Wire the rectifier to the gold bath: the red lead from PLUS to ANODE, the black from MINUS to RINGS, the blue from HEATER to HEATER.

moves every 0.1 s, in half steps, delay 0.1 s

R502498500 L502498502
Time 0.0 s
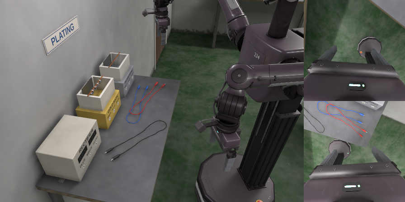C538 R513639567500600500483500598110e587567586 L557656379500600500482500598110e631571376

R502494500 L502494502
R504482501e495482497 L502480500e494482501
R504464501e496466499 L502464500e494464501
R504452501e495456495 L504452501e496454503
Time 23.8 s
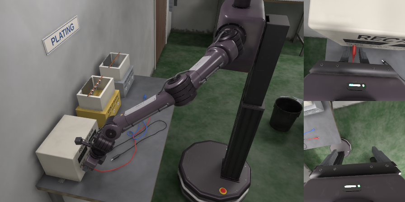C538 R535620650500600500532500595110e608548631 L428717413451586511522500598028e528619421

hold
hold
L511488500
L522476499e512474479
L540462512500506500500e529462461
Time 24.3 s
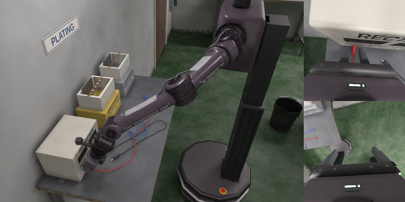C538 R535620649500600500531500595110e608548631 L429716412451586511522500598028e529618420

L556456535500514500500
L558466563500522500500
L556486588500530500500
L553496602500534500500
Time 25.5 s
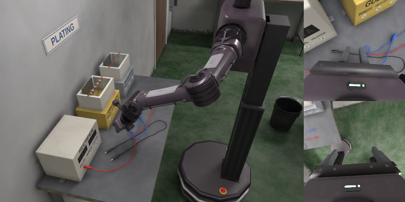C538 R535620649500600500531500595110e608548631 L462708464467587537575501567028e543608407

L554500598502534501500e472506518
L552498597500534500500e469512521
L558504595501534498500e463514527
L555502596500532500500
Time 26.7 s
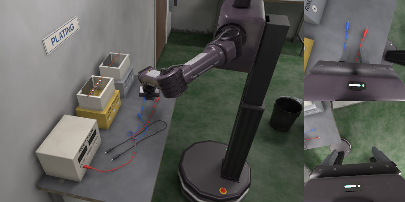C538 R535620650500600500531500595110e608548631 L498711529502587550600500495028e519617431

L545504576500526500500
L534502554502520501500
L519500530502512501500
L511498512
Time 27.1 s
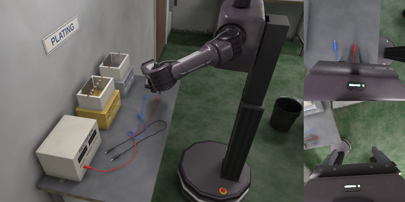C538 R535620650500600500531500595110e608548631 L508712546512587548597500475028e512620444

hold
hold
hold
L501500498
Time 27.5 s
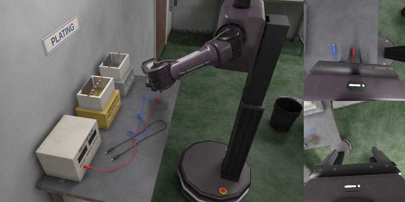C538 R535620650500600500531500595110e609548631 L509712547513587548596501473028e511621446

hold
L501500496
L499502496
hold
hold
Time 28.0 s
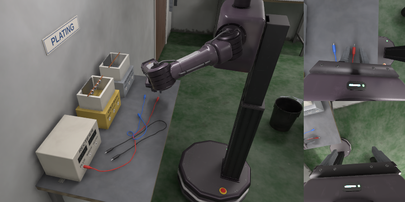C538 R535620650500600500531500595110e608548631 L509712547513587548596501473028e512621446

hold
L501506498
L501516498500502500500
L503532499
L501542498e498514518
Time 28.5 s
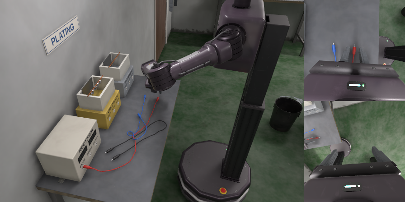C538 R535620650500600500531500595110e608548631 L509715547514587548596500472028e512623447

L501544496
L501538496
L503530497
L501520498
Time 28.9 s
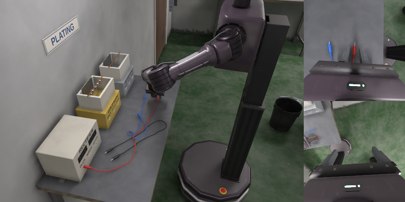C538 R535620650500600500531500595110e609548631 L509724547514587548596500472028e512625449

hold
hold
L503498499500500500471
hold
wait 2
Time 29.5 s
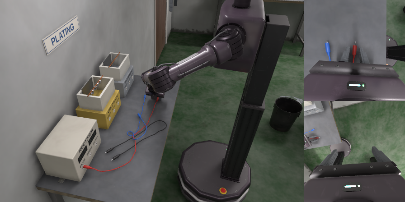C538 R535620650500600500531500595110e609548631 L509727547514587548596500472028e512627450

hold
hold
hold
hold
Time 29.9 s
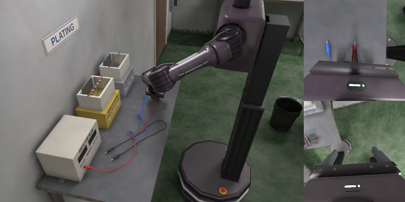C538 R535620650500600500531500595110e609548631 L509727547514587548596500472011e512627450

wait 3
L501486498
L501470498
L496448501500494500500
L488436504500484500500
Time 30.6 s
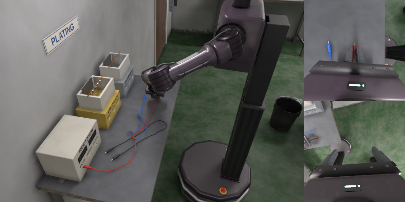C538 R535620650500600500531500595110e608548631 L509723547514587548596500472011e512626449

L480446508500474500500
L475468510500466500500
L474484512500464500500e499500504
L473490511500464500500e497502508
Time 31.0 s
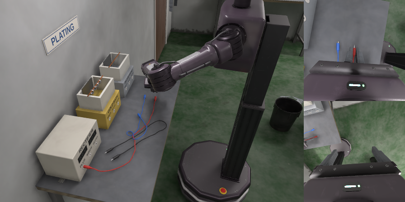C538 R535620650500600500531500595110e609548631 L504713549504587550600500491002e512623446

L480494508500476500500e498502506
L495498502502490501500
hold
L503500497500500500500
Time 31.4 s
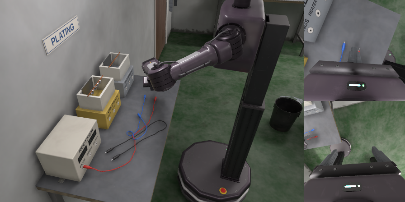C538 R535620650500600500531500595110e608548631 L500711551495587550600500509000e512623447

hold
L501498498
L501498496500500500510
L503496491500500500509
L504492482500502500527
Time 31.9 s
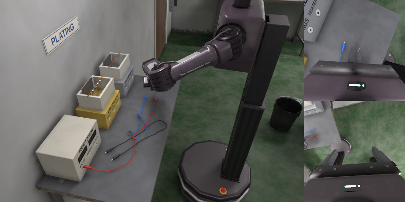C538 R535620650500600500531500595110e609548631 L500711551495587550600500509000e512623447

L509490476500508500500
L514492473500516500518
L519502488500524500500
L520510505500526500500
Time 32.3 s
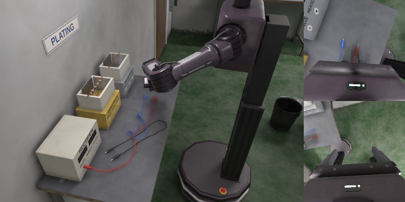C538 R535620650500600500531500595110e609548631 L502710546498587550600500503027e513621443

L516510510500522500500
L509506505500514500500
L506502502
hold
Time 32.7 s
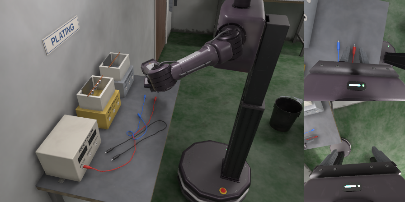C538 R535620650500600500531500595110e608548631 L505712548507587549599500487028e512622445

hold
hold
L501508498
L501518498
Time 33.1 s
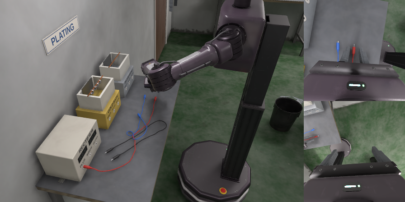C538 R535620650500600500531500595110e609548631 L505712548507587549599500486028e512622445

L503532497
L503544497
L501544498
L503540499e498514516
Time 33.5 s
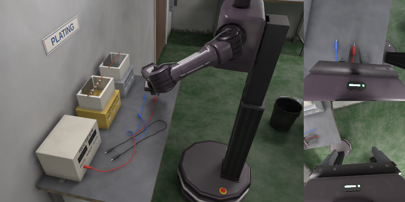C538 R535620650500600500531500595110e608548631 L505719547507587549599500486028e513625447

L503530499
L501518498
L501508498
hold
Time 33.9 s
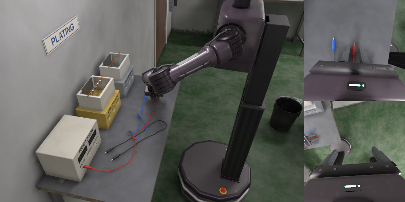C538 R535620650500600500531500595110e608548631 L505726548507587549599500486028e513628449

hold
L501498498500502500472
hold
hold
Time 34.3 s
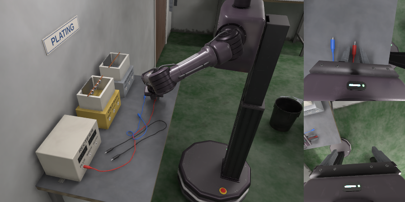C538 R535620650500600500531500595110e609548631 L505727548507587549599500486028e513628449

hold
hold
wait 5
L503498497
hold
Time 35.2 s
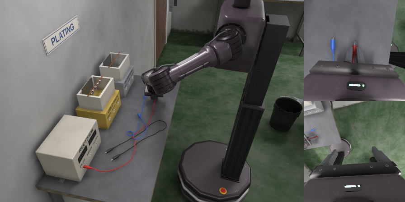C538 R535620650500600500531500595110e608548631 L505727548507587549599500485011e513628449

hold
hold
L501484498
L500468500502498501500
L496448501500492500500
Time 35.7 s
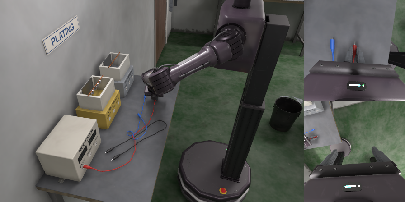C538 R535620650500600500531500595110e608548631 L505724548507587549599500486011e513626448

L492436504500484500500
L482446509500474500500
L479468512501468498500
L475482510500464500500
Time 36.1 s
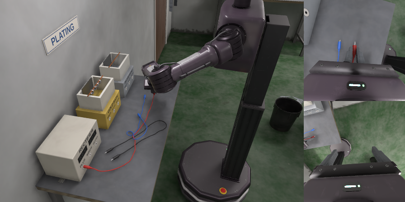C538 R535620650500600500531500595110e608548631 L502713549499587550600500501011e513624445

L475490510500462500500e496502511
L477494511500462500500
L476496508500464500500
L474498501500464500500
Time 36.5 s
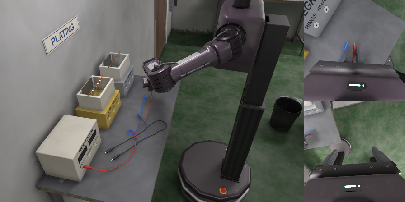C538 R535620650500600500531500595110e608548631 L497711551487587548596500526011e512624447

L471498498501462503500
L471498492501462503500
L469500485500464500500
L466500477500464500500
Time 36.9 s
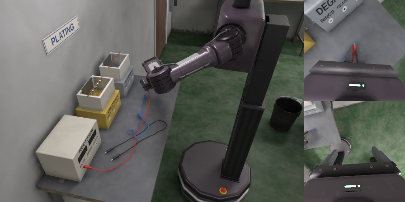C538 R535620650500600500531500595110e609548631 L490711551473586543585500553011e512627449

L464502470500464500500e500500500
L460502463500462500500
L457502455500462500500
L456504444500464500500
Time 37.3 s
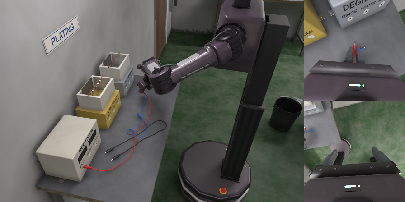C538 R535620650500600500531500595110e609548631 L482711545463587533566500575011e513628449

L456506440500464500500
L453506435500464500500e504498489
L453506436500464500500
L451508440499466502500
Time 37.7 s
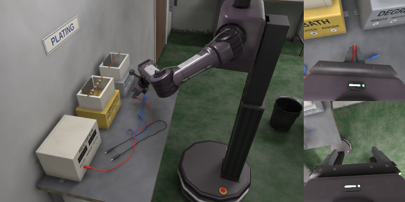C538 R535620650500600500531500595110e609548631 L471713532455587522543500590011e515628445

L452514449499470502500
L461514471500482500500
L474512491500492500500
L488508498
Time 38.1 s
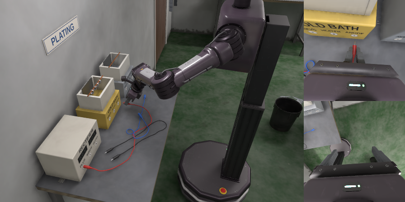C538 R535620650500600500531500595110e609548631 L461716522451587511522500597011e515629444

hold
L503498499
hold
L501498498
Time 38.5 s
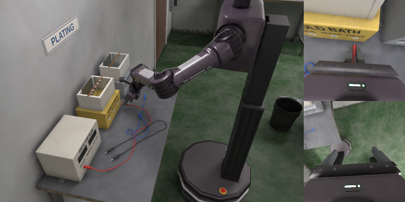C538 R535620650500600500531500595110e609548631 L459717522451586510521500598011e515630445

L494498500500502500500
L486498504
L483498505500502500500
L484498503
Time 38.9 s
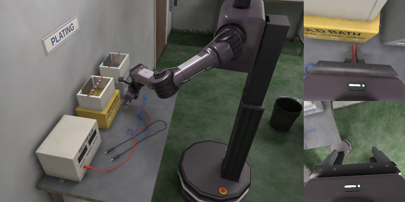C538 R535620650500600500531500595110e609548631 L457717522451587511522500598011e515630446

L482496502
L475492504e491494518
L473492505e491492520
L470490506
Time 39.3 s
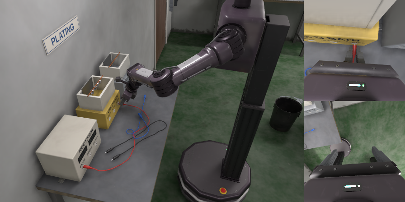C538 R535620650500600500531500595110e608548631 L454717523453587511523500597011e514629448

L475492504
hold
hold
L487494502
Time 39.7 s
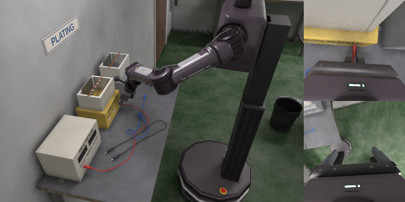C538 R536620650500600500531500595110e608548631 L453717523454588510523501597011e513629450

L496496501
L501498498
L505498498503500503517
hold
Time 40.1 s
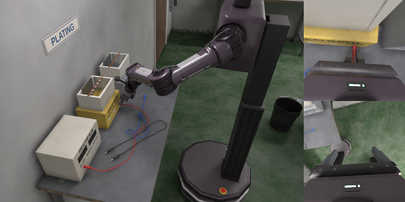C538 R535620650500600500531500595110e608548631 L453717524452587511523500597011e513629449

hold
hold
hold
hold
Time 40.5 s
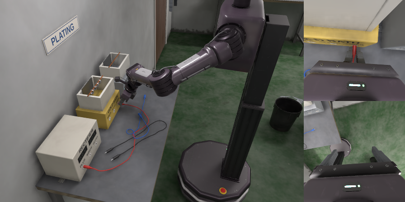C538 R535620650500600500532500595110e609548632 L453717524452587512523500597018e514629448

hold
hold
L510490497
L518478491
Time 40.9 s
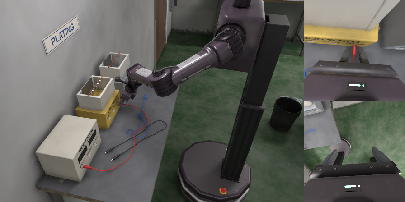C538 R535620650500600500531500595110e609548632 L454717523451587512523500597028e514629448

L526464473500494500500
L532456452500488500500
L520468424500478500500
L505486402500470500500e519482454
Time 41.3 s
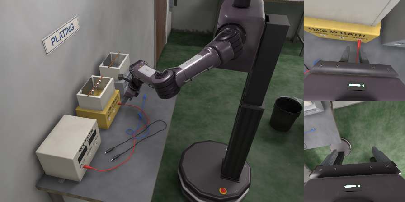C538 R535620650500600500531500595110e609548632 L459709516451587509516500599028e516627441

L498496393500468500500
L495498390498468499500
L496500390500468500500
L498500393500468500500
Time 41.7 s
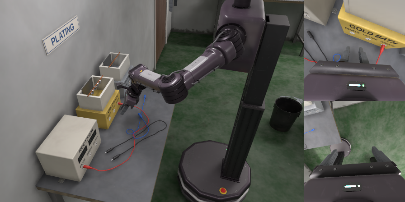C538 R535620650500600500531500595110e608548631 L459708492450587496492500600028e522623429

L500502394500468500500
L500504394500466500500e521482471
L498504393500466500500
L498504393498468499500
